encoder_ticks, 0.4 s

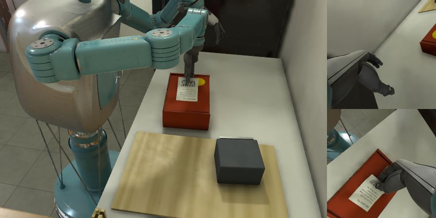R joints 105 -13 -94 69 94 -92 -12, 434 70 100, 4 -68 -73, -5 73 -68, 0, tips 15 39 124, 22 51 125, 4 52 125. L joints 38 44 4 126 52 -105 18, 483 336 146, 0 0 -100, -99 14 0, 77, tips 15 -1 125, 21 -93 126, 4 -93 125. Torso joints 218. Base. Camera 516 -820 675, -15 76 -63, 98 19 -1
3244,1895,973,2831,3119,996,1914,0,15,39,124,22,51,125,4,52,125,2481,2553,2089,3482,2635,848,2253,77,15,-1,125,21,-93,126,4,-93,125,218,0,0,2048

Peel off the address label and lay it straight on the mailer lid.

3216,2006,1021,2965,3094,1095,1935,4,15,34,124,22,55,125,3,57,125,2481,2553,2089,3482,2635,848,2253,77,15,-1,125,21,-92,126,4,-92,125,218,0,0,2048
